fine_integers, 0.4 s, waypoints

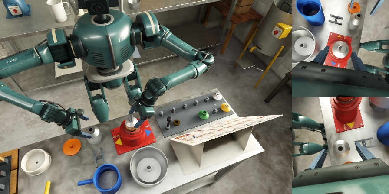R 347 -201 120, 1 50 -87, 100 0 0, 92. L 408 14 171, 0 -49 -87, -100 -1 0, 70. Base. Camera 844 -93 926, -57 21 -80, 35 94 1
34746,-20111,11996,-19355,-19286,-5176,9176,40829,1413,17101,19470,-19234,5074,6998,0,0,0

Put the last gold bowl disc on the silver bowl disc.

34736,-20076,12010,-19361,-19290,-5171,9176,41399,15431,15073,21039,-17756,5474,6998,-10,3,1
